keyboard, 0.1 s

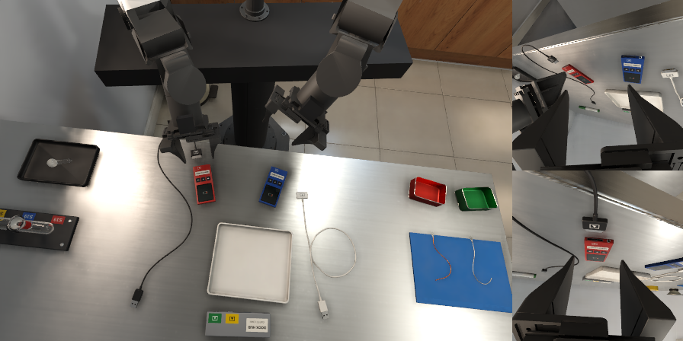R -104 545 243, 14 75 -65, 98 0 20, 58. L 72 486 279, -53 76 -37, 82 34 -47, 75. Camera 588, 4 93 36, 100 -4 0

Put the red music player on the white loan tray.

R> d1 s3 k1 z4
